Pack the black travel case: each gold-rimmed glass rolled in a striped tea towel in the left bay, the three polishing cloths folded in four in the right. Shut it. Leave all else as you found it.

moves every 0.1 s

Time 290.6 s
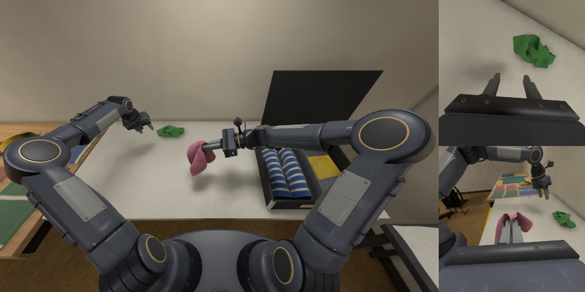C549 R484614348403526500500500600003e579551298 L401640400500593537594487532051e395572301 E500549

L510488490498495498500
L518480483496491496500
L524474477495488494503
L528470473494486494500
L529469472493485494505
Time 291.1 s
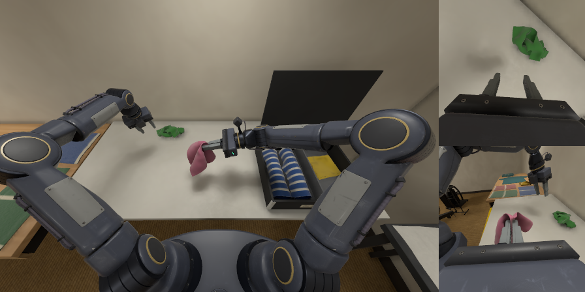C549 R484614348403526500500500600003e579551298 L410629391501595531586483548051e400563296 E500549

L531467471493484493500
L530468471493485493500
L530468471493485493500e509486488
L530467472493485493503
L530467471493484493500
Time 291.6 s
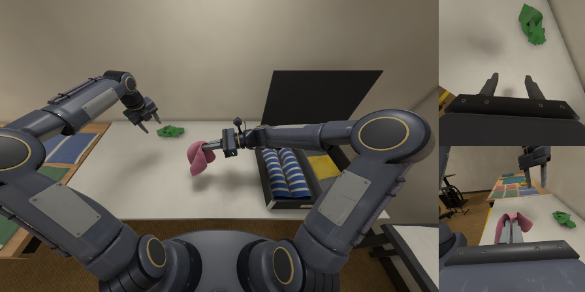C549 R483614348403526500500500600003e579551298 L425614378505598521568481571059e406553288 E500549

L531468472493485493500
L532469472493485492500
L532472473493485493500
L533479475493485494500
L536486478493485494500
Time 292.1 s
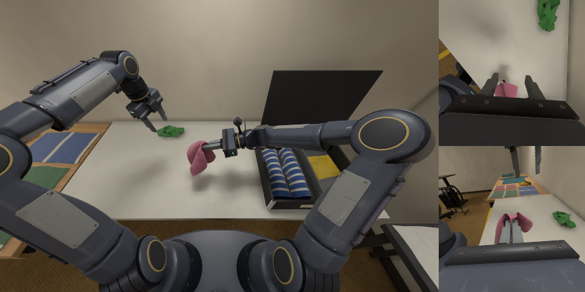C549 R483614348403526500500500600003e578551298 L443598363513599510541485590059e412547282 E500549

L538492480493486494500
L539496481494487495500
L538498482494487495500
L538498483494486495500e504499503
L537498483494486495500e504500504
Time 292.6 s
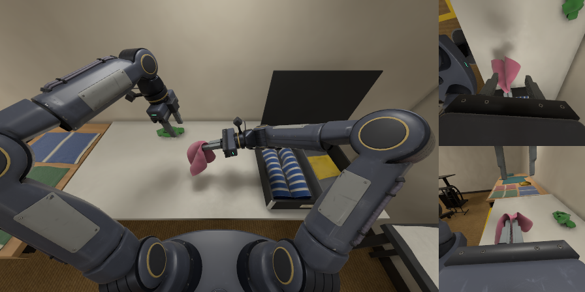C549 R483614348403526500500500600003e578551298 L463595353521598503515494599059e415545281 E500549

L534499484494488495500
L526499488496491497500
L517498492498494498500
L509499495
hold
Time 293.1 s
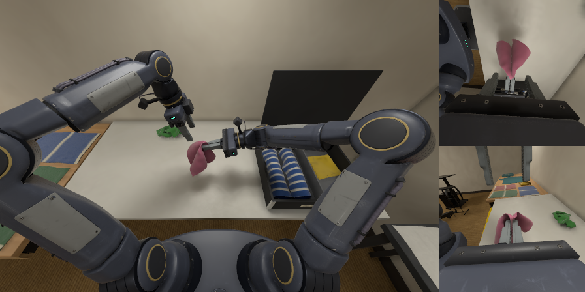C549 R483613348403526500500500600003e578551298 L475595348525597500500500600059e417544282 E500549

hold
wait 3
L499499499
hold
hold
hold
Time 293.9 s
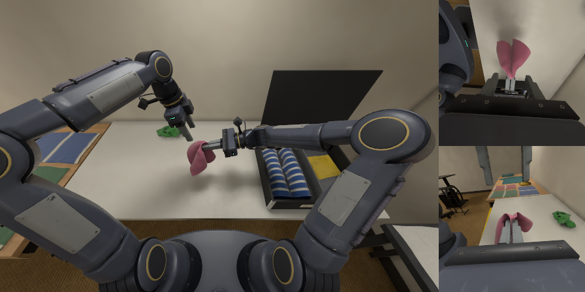C549 R483613348403526500500500600003e578551298 L475595348526597500500500600059e417544282 E500549

R500500499500500498500
R500500498500500496500
R500500498501500494500 L500499499
R500501499501499491500
R501501499500499489500
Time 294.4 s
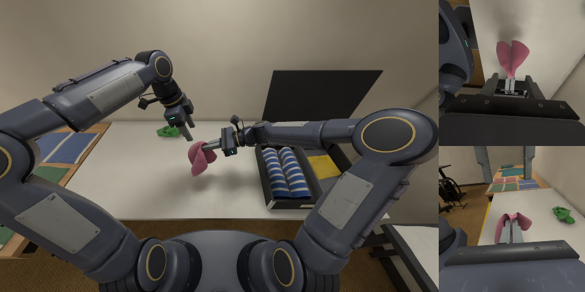C549 R483614348406534500500500600003e576549296 L475595348526597500500500600059e417544282 E500549

R501501499500500488500
R501501499500500487500
R501501499500500487500
R501502499500500488500
R501501499501500488500
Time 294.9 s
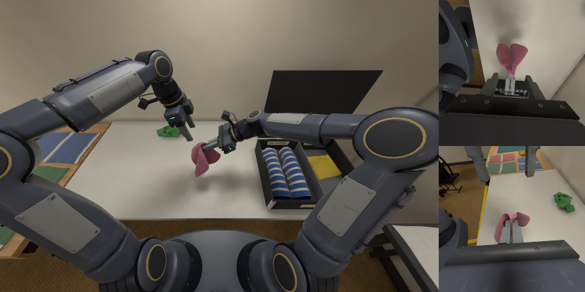C549 R484615348416554500500500600003e571544291 L475595348526597500500500600059e417544282 E500549

R501501499501500488500
R501501499500500487500
R501501499500500488500
R501501498500500490500
R502500499500500492500
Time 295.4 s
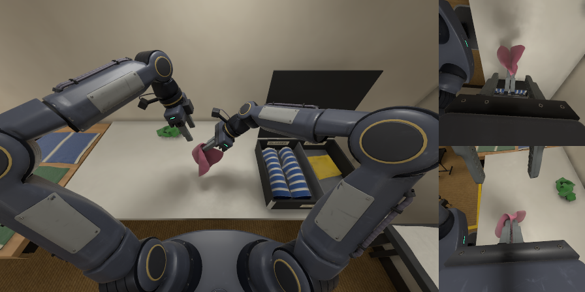C549 R485616348431572500500500600003e566542288 L475595348526597500500500600059e417544282 E500549

R501500499500500495500
R501500499500499497500
hold
R500499499
hold
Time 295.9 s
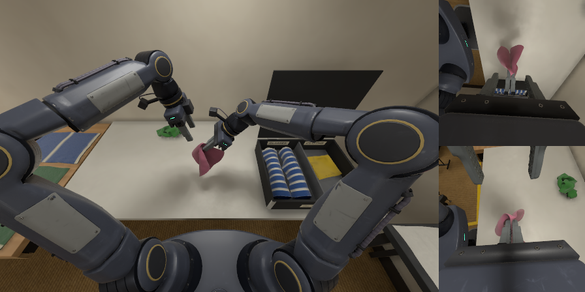C549 R485616348433575500500500600003e564541288 L475595348526597500500500600059e417544282 E500549

hold
hold
hold
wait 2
L495501499500500498500
L489503499500500497500
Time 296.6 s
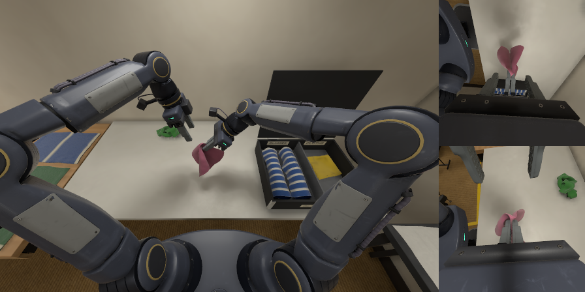C549 R485616348433575500500500600003e564541288 L474595348527596500500500600059e417544281 E500549

R500501498500500499500 L480506499500500495500
R501502499500500497500 L473508498500500493500
R500505499501500493500 L468509498500500492500
R500507499501500490500 L466509499500500491500
R501508499500500488500 L465510499500500491500
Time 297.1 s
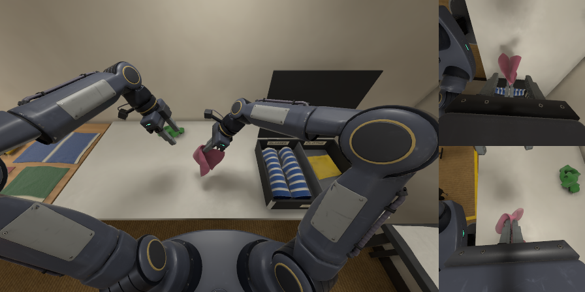C549 R485619348442582500500500600003e561541288 L458600348540591500500500600059e413543273 E500549

R502509499500500487500 L466511499500500491500
R501510499500500486500 L470515499500500491500
R501510499500500486500 L474520499500500492500
R502509499500500486500 L479527499500500493500e487508503
R502509499501500486500 L484531498500500493500e485509506
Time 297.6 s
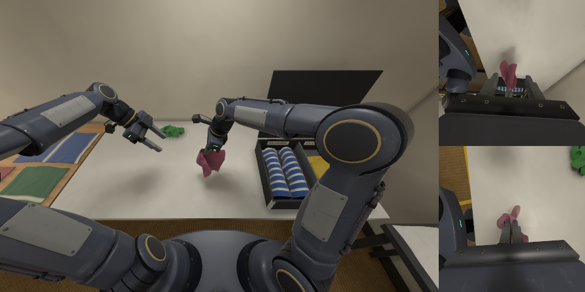C549 R486624348464593500500500600003e552541290 L444611348554584500500500600059e409545271 E500549

R502509499501500486500 L487533498500500494500e485510508
R502509499500500486500 L488534499500500494500
R502510499500500486500 L488533499500500494500
R501511499500500486500 L489530499500500495500
R501512499500500486500 L492523499500500496500
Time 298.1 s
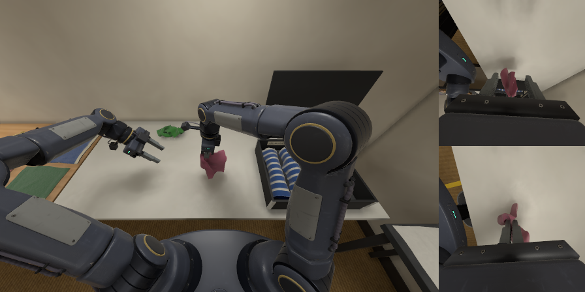C549 R486629348487599500500500600003e541542292 L438627348562578500501500600059e401551275 E500549

R502513499500499487500 L496515499
R502514499501499487500 L499506498500500499500
R501515498501500486500
R501514499500500487500 L501499499
R501512499500500489500
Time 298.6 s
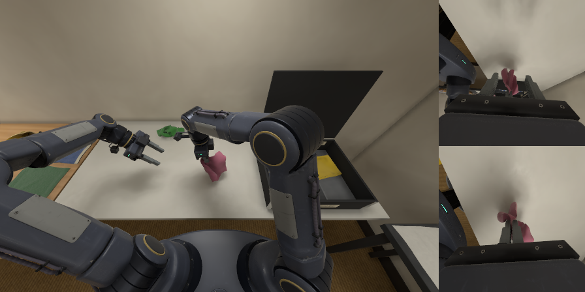C549 R486638348514599500500500600003e528547294 L436631348564577499501500600059e399553277 E500549

R501509499500500491500
R501505499500500494500
R501502499
hold
hold
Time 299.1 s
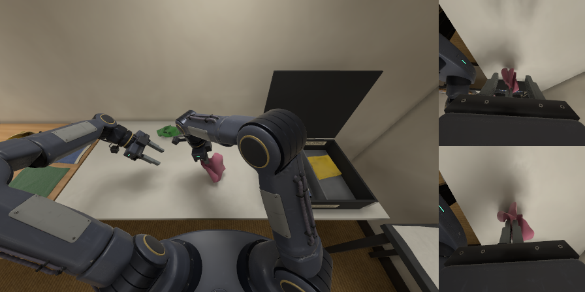C549 R486640348521598500500500600003e522549295 L436631348564577499501500600059e399553277 E500549

hold
hold
hold
R502499499
hold
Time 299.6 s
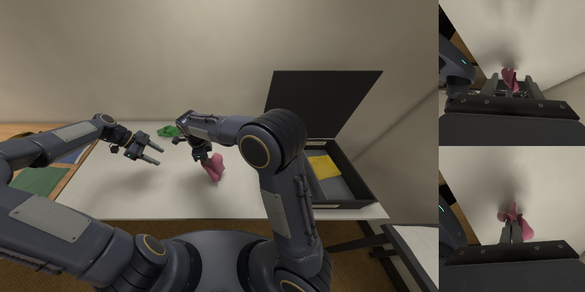C549 R486640348521598500500500600003e522549295 L436631348564577499500500600059e399553277 E500549

hold
hold
hold
hold
hold
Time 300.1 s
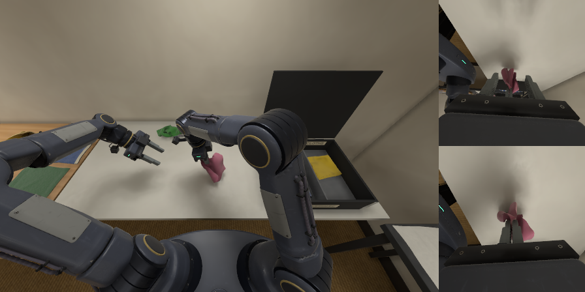C549 R487640348521598500500500600003e523549295 L436631348564577499501500600059e399553277 E500549

hold
hold
hold
hold
hold
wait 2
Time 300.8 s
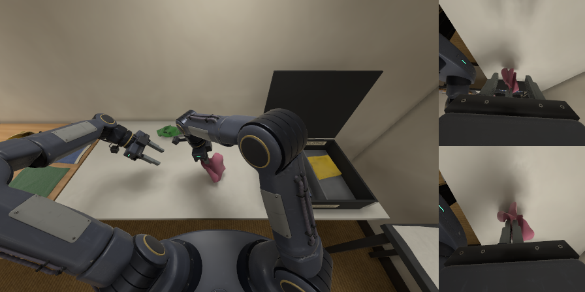C549 R486640348521598500500500600003e523549295 L436631348564577499501500600059e399553277 E500549

R502496499500502500500 L502499499501500499500
R502492499500505500500 L502499499503501499500
R503486499501510500500e498498495 L502498499505502498500
R504481499501514500500 L501498499507503498500
R504478499500516500500 L502498498508504497500
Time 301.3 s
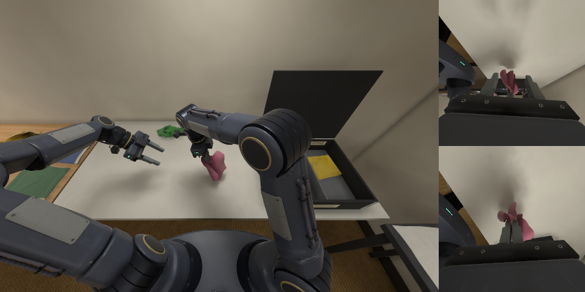C549 R488634348520598497517500599003e523548294 L437631348567574503504492600059e399553275 E500549

R505477499500517500500 L503498499508504496500
R505477499500518500500 L502498499509504496500
R504479499500518500500 L502498499509504496500
R504482498500518500500 L502498498509505496500
R504486498500518500500 L502498499509505496500
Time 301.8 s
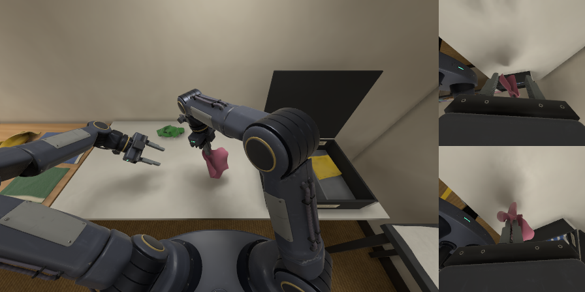C549 R489623347518598490548500588003e524546292 L437630348573568509511476596059e397554273 E500549

R504489498500518500500 L502497499509504496500
R504491498500519500500 L502498499508504496500
R504491497499519500500 L503498498508504496500
R504491498500518500500 L503498498509504496500
R504491497500518500500 L502497498509504496500
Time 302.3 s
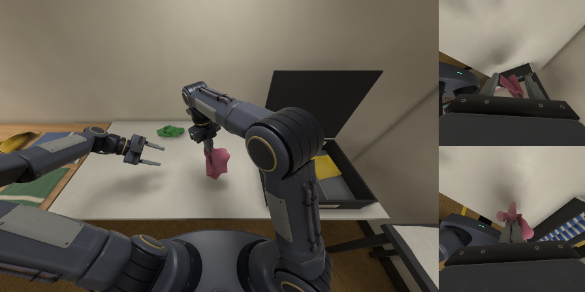C549 R491618347514598485574500567003e525546291 L438629348578560514515460590059e394555271 E500549

R503491497500518500500 L502497498509504496500
R503491498500519500500 L502498498509504496500e490508497
R503491498500519500500 L502498499509505497497
R503490497500519500500 L502498499509505497500
R504490497500518500500 L503497498509504496500
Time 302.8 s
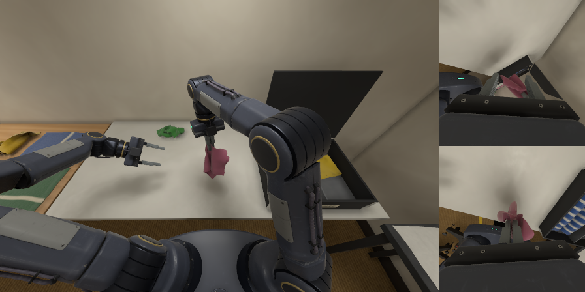C549 R492614346509598481591500540003e526545290 L439629347583553516519446582059e390559269 E500549

R504491498500518500500 L503497498508504496500
R504491498500518500500e500499496 L502497498508504496500
R503491498500518500500e499499495 L502498498509504496500
R503491498500518500500 L502498497509504496500
R503491498500519500500 L503497498509505496500
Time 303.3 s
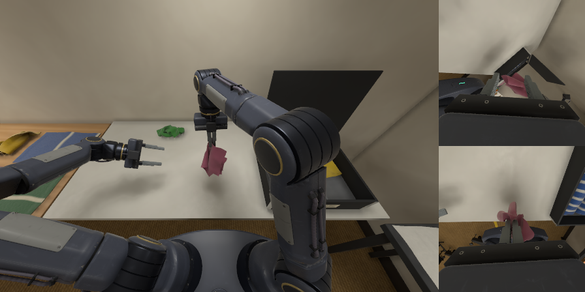C549 R493609345502598479600500508003e527543288 L439628347588544518520432570056e386563268 E500549

R504491498500519500500 L502497498508504496500
R504492498500518500500 L502497498508504496500
R503493498500518500500 L502498498509504496500
R502495498500518501500 L502498498509504496500
R502496497500519501500 L502497498509505496497
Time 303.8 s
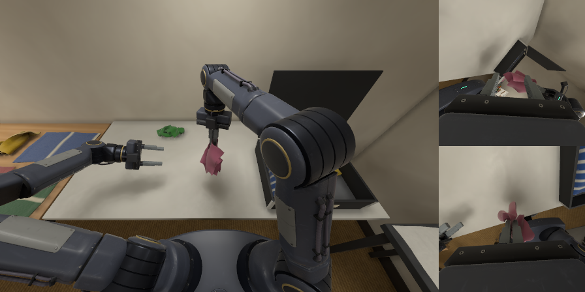C549 R494606345494598480596500471003e529542285 L440627346593533517519419556056e382568268 E500549

R502496497500518500500 L502497497509505497500
R502497498500518500500 L502498497509504497500
R502497498500519500500 L502498497509504496500
R502497497500519500500 L502497498509504496500
R502497497501518500500 L502497498508504496500
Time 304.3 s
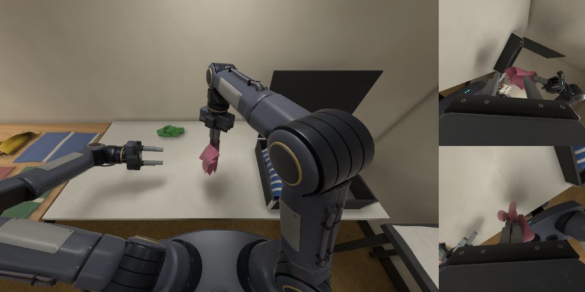C549 R495604344488598483580500440003e531540282 L441626345596524514517410540053e378574268 E500549

R503497498501518500500 L502497497508504496500e491516501
R502497498500519500500 L502498497509505496500
R502496498500519500500 L501498497509505496500
R502497498500518500500e498498491 L502497498509504496500
R503497498500518500500 L502497497509504496500
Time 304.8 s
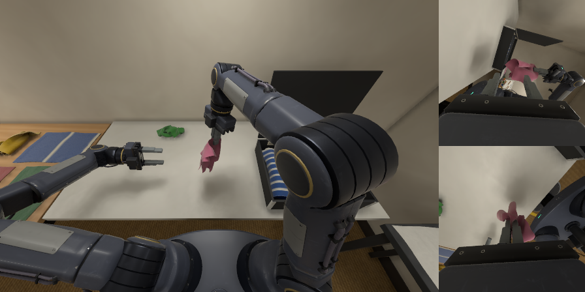C549 R495603344483598488558500419003e532538277 L441625345598516509513404525053e374582269 E500549

R503497497500518500500 L502498497509504496500
R503497498500518500500 L502498497508504497500
R502497498500518500500 L502497497508504496500
R502497498500519500500 L501497497509504496497
R502496498501518500500 L501498498509504496500
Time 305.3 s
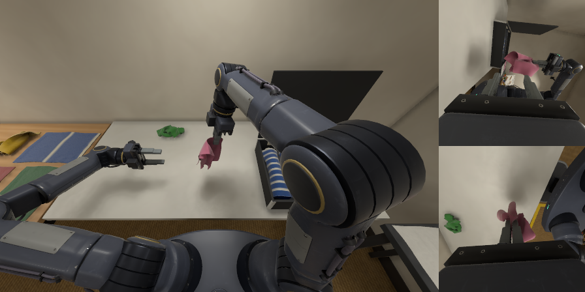C549 R496602343480598495525500403003e532537272 L441624343600507503506400507053e371589270 E500549

R503497498500516500500 L502498497507504497500
R503498498500512500500 L502498498505503498500
R502498498500508500500 L501498498504502499500
hold
R501499499500502500500
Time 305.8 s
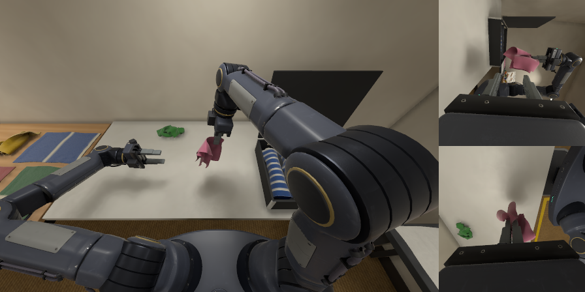C549 R496601343480598498509500400003e532536269 L441624343600504500504400500050e370593271 E500549

hold
hold
hold
hold
hold
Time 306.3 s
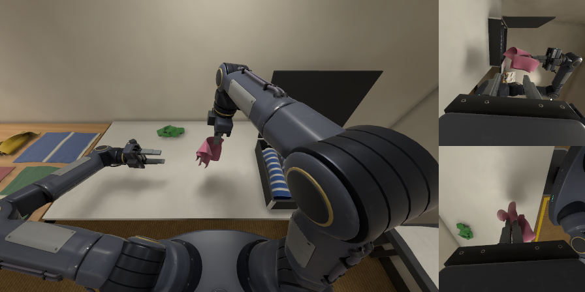C549 R496601343480598498508500400003e532536269 L441624343600504500504400500050e370593271 E500549

hold
hold
hold
hold
hold
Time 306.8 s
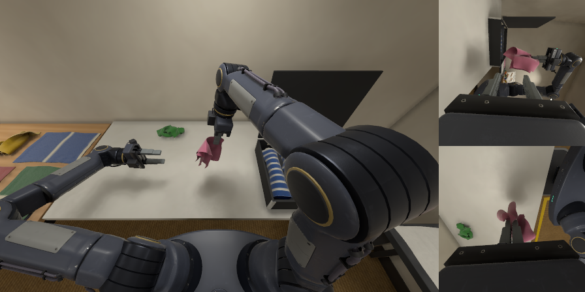C549 R496601343480598498508500400003e532536269 L441624343600504500504400500050e370593271 E500549

hold
hold
hold
hold
hold
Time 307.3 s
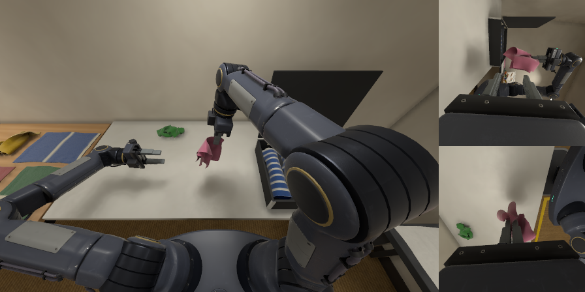C549 R496601343480598498508500400003e532536269 L441624343600504500504400500050e370593271 E500549

hold
R501500499500501501500 L502499500498500500500
R501500499500503501500 L503499500495499500500
R502499499501506500500 L504498500490498499500
R501499499501508500500 L505498500487498499497
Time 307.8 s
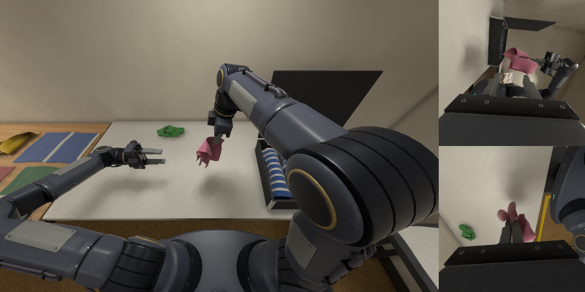C549 R497601343479598500503500400003e532536269 L442623343600503501503401511050e371592271 E500549

R501499499500509500500 L506498500485498499500
R501499499500509500500 L506497500484498499500
R501499499500510500500 L506497500483498499500
R501499498500510500500 L506498500483498499496
R501500499500510500500 L506498501483498499500
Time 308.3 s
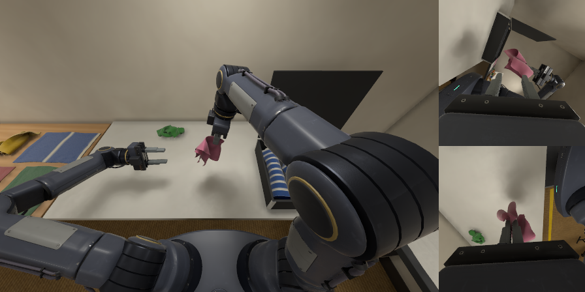C549 R496601343480598503485500401003e532536267 L445623344600502504500408540043e373587273 E500549

R501500499500510500500e494501495 L507498501483498499500
R501499499500510500500 L507497500483498499500
R501499499500510500500 L506498500483498500497
R501499499500510500500 L506498501483498500500e503493501
R501500499501510500500 L506498501484498499500
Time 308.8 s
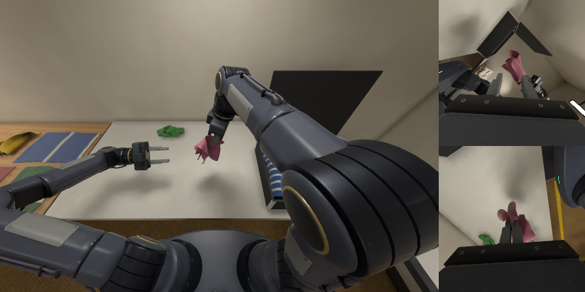C549 R496601343480598506467500405003e529536264 L448622345600502507497425567040e375582274 E500549

R501500499501510500500 L506497500483498499500
R502499498500510500500 L506498500483498499497
R501499499500509500500 L506498501483498499500
R501499499500508500500 L506498500483498499500
R501499499500506500500 L506497500483497499500
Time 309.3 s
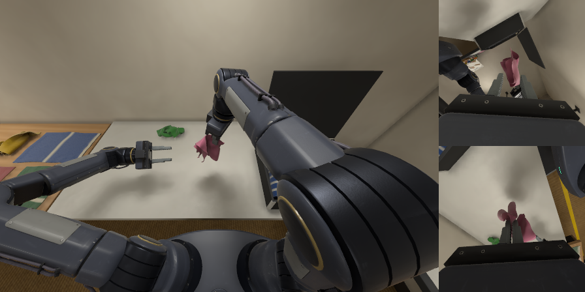C549 R496601343482598510452500412003e528536262 L451621345599503510493450586037e378578275 E500549

R501499499500504500500 L506498500484497499496
R501500499500503500500 L507498501484498499500
L506498501483498499500
R502499499 L506498500483498500500
L506498500484498500500
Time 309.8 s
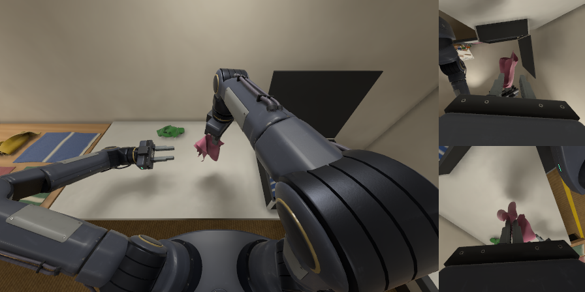C549 R497601343482598510450500414003e527536261 L453621346599506512489479597033e381573276 E500549

L506498500485498499500
L505498500485498499497
L504498500489499499500
L504498499493499500500
hold
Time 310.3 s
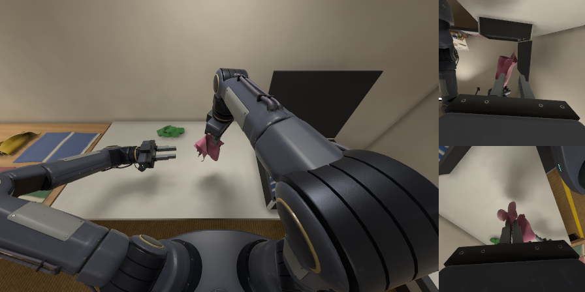C549 R497601343482598510450500414003e527536261 L455620347599507514486500599030e384569277 E500549

L501499499499500500500
hold
hold
hold
hold
L506500499503500501500
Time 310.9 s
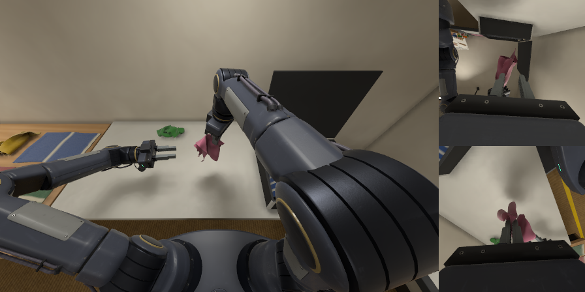C549 R497601343482598510450500414003e527536261 L455620347599507514486500599030e384569277 E500549

L512500500507500502495
L518499501512501504500
L522499501515501505492e499503502
L524499500517500505500
L524499501517500504500
